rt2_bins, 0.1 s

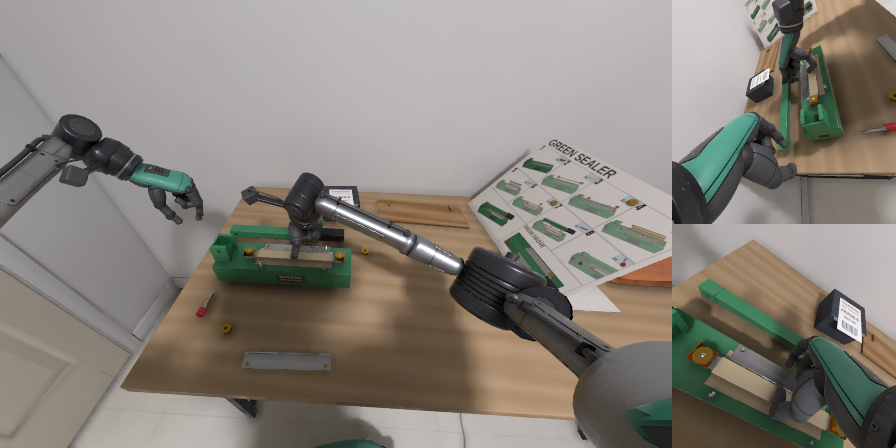R 549 5 61, -17 18 -97, 95 -22 -21, 21, tips 17 22 107, 17 70 109, 7 45 62, -10 43 56, -22 42 51. L 616 253 143, 0 0 -100, -20 98 0, 14, tips 15 -26 124, 15 -67 126, 6 -44 75, -10 -40 66, -21 -39 60. Base. Head -10 33. Camera 149 -15 490, 74 -15 -66, -17 -98 2

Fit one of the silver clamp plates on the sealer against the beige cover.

0 122 128 131 128 127 128 194 128 128 128 128 128 128 128 127 130 128 127 130 128 127 129 128 128 128 128 128 128 216 128 128 128 128 128 128 128 128 128 128 128 128 128 128 128 128 128 128 128 128
